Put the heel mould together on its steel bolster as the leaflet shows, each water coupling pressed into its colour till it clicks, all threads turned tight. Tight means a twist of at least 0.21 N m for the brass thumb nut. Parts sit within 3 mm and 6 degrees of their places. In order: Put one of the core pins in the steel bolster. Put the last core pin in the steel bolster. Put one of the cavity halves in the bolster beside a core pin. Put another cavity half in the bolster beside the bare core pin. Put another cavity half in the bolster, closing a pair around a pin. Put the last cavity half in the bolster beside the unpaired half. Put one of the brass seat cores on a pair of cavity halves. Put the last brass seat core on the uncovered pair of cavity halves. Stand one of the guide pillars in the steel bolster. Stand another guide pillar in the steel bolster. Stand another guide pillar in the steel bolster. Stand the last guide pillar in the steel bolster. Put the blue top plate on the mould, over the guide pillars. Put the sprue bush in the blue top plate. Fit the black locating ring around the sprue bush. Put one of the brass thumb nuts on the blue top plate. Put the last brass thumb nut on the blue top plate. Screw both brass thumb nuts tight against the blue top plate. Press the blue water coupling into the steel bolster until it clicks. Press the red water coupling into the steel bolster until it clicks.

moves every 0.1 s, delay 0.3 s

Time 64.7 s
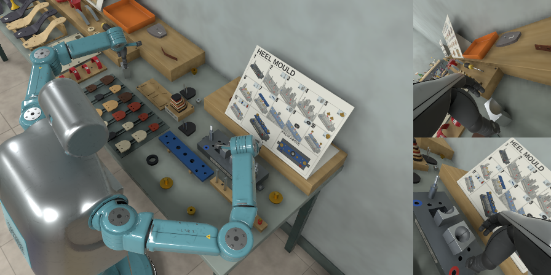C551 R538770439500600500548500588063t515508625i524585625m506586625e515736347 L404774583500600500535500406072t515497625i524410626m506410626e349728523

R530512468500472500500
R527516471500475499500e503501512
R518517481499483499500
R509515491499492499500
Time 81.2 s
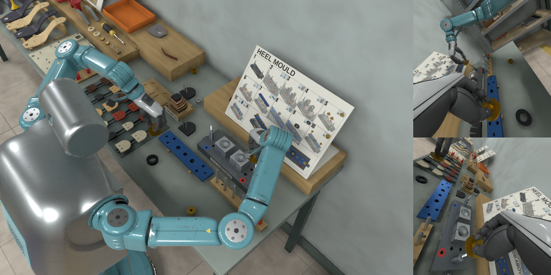C551 R538755438500600500482500598008t515534624i524556625m506557625e516731353 L451752467501600500407501536007t514467624i525445626m506447625e376719522

R494524505 L500503501500499500500
R499513501
Lt503488497
hold
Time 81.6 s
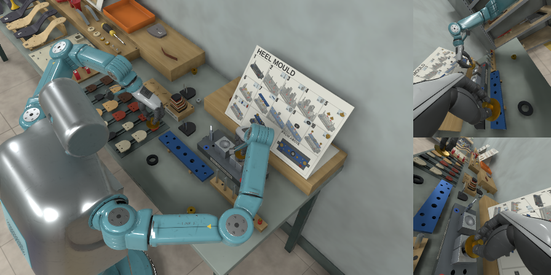C551 R529766447500600500482500598008t515534624i524556625m506557625e516734358 L450753473500600500406500533007t514467624i525445626m506447625e370720523

hold
R500500499
hold
hold
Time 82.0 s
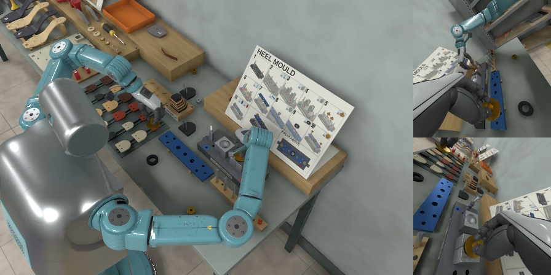C551 R529768447500600500482500598008t515534624i524556625m506557625e516736357 L450753472500600500405500533006t514467624i525445626m506447625e370720523

R500499500
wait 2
R500500501501500501500
Lt504488497i497509497
R500501501501500501500
R500502500
R500504500
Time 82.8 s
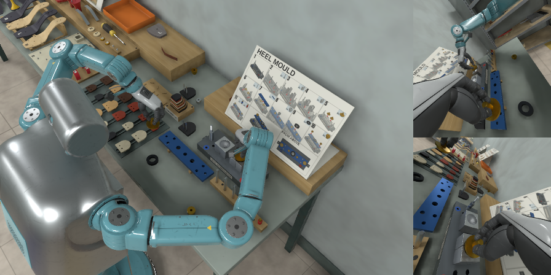C551 R529768447499600501482499598008t515534624i524556625m506557625e516736357 L450753472500600500405500533006t515467624i525445626m506447625e370720523

R500505500
R500505500
R500504500
Lt503488496i497510496m500503499
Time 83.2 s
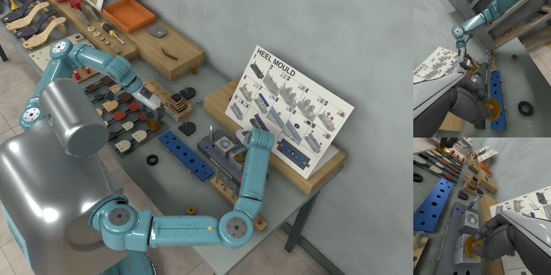C551 R529769447499600502482498598008t515534624i524556625m506557625e516737357 L450753472500600500406500533007t515467625i524444626m506447625e370720523

hold
hold
Rt502511497
hold
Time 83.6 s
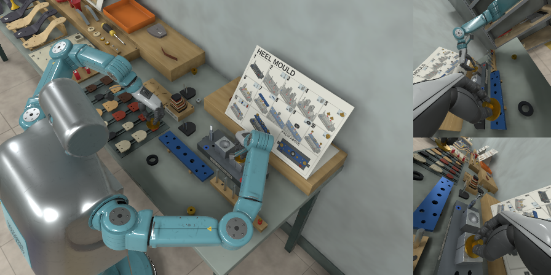C551 R529771447499600502482498598008t515534624i524556625m506557625e516738357 L450753472500600500405500533007t516467625i524444626m506447625e370720523

hold
Rt500506498i500497499m500497499 L505492500
Rt499500500i500499500m500500501 L513486499
Rt500499500i500501500m500501500 L528490496
